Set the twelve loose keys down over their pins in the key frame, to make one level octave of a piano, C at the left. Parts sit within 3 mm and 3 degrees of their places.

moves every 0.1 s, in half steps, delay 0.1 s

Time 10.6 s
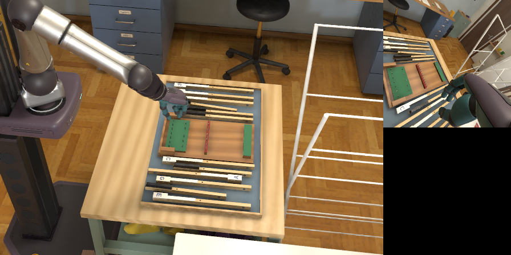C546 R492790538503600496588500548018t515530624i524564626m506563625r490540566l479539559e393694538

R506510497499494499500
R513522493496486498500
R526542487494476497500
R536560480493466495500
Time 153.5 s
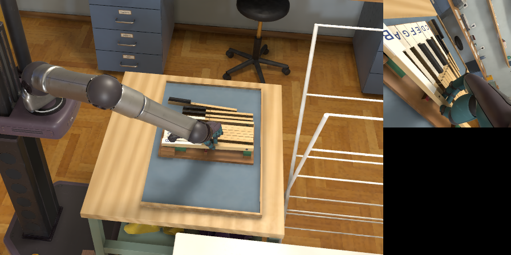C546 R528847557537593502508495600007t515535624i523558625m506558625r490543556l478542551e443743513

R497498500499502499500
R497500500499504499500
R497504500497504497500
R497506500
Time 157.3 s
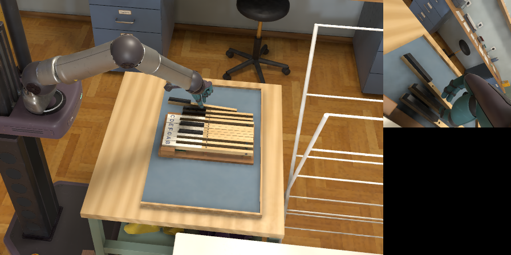C546 R518849615524597497509501600016t515531624i523563625m507563625r490540566l478539560e456736550

hold
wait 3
R499498496
hold
hold
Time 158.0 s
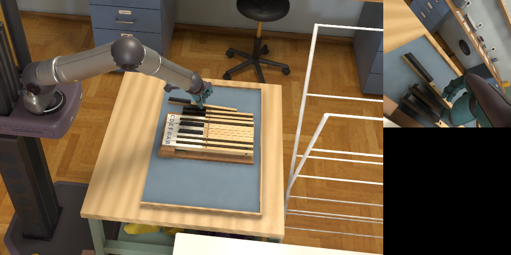C546 R518849615524597497509501600016t515531624i523563625m507563625r490540566l478539560e456736550

hold
R501508499501502499500t500501500
R503520500501504499500t501505499i500498499m500498499l501500499
R503530500t501500500i500501500m499500500l501500500
R501532499t500504499i500498500m500498500
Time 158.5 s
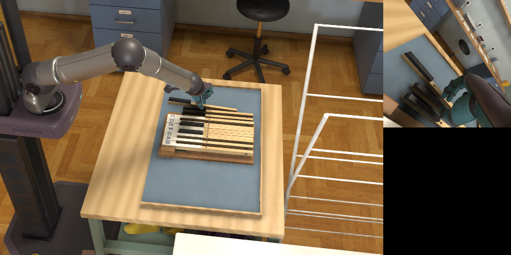C546 R519851615524597497511500599013t515533624i523562625m507562625r490540566l479539559e458739549

R500522500t500508498i500496499m500496499r500500497l500501498
Rt501512497i499494499m500494498l501500497
Rt500496501i500501500m500501500r500500501l500500501
Rt500494502i500502501m500502501r500500502l500500502
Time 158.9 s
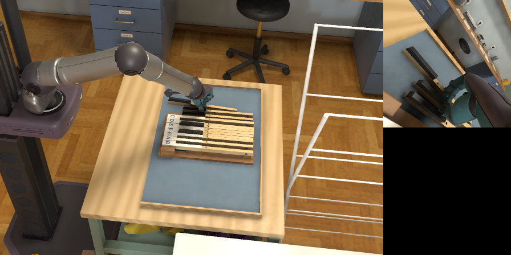C546 R519855615524597497511500599007t515538623i523560625m507560624r490540563l479539557e459741549

Rt500493502l500500502
Rt500502501i500497501m500497501r500500501
Rt500506500i500495500m500495500
Rt500508500i500494500m500495500
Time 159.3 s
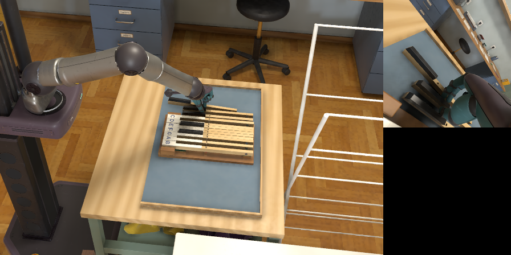C546 R519855615524597497511500599012t515533625i523560626m507560626r490540566l479539559e459741549

Rt500503499i500493499m500494499
Rt501510496i499495498m499496498r500500499
Rt502519492i498491496m499492495r500500497l500500498
R497498497t503528488i497489495m499490494l501500497
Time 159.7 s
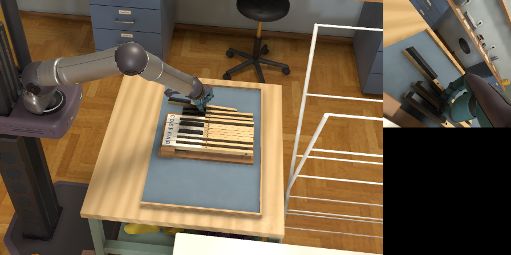C546 R519855615524597497511500599007t515535625i524557626m506557626r490540566l479539559e459741549

R497486497t503526489r500500497
R496472498500500497500t503525490r500500497l501501497
R497450500r500500497
R497434500500500494500r500500497l500500498
